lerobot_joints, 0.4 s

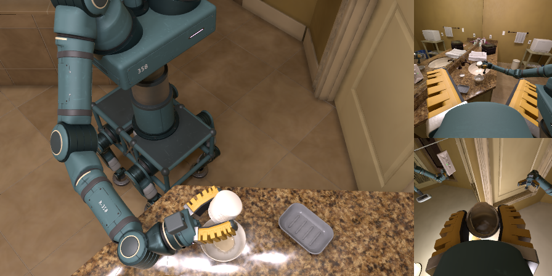R joints 64 117 114 69 147 -68 90, 654 -300 200, 43 81 39, -88 47 1, 49. L joints 21 19 3 100 65 83 51, 541 196 470, 19 -98 -7, -98 -18 -11, 87. Torso joints 216. Camera 834 -550 890, -39 42 -82, 72 70 2
{"right_j1.pos": 63.7, "right_j2.pos": 116.7, "right_j3.pos": 114.4, "right_j4.pos": 68.7, "right_j5.pos": 146.8, "right_j6.pos": -67.8, "right_j7.pos": 90.4, "right_grip.pos": 57, "left_j1.pos": 20.8, "left_j2.pos": 19.2, "left_j3.pos": 3.3, "left_j4.pos": 99.5, "left_j5.pos": 65.4, "left_j6.pos": 83.3, "left_j7.pos": 51.4, "left_grip.pos": 100, "t1.pos": 215.6}

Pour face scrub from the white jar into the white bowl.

{"right_j1.pos": 63.3, "right_j2.pos": 108.2, "right_j3.pos": 116.3, "right_j4.pos": 78.5, "right_j5.pos": 147.3, "right_j6.pos": -58.7, "right_j7.pos": 102.5, "right_grip.pos": 45, "left_j1.pos": 20.8, "left_j2.pos": 19.3, "left_j3.pos": 3.3, "left_j4.pos": 99.4, "left_j5.pos": 65.4, "left_j6.pos": 83.3, "left_j7.pos": 51.5, "left_grip.pos": 100, "t1.pos": 215.4}
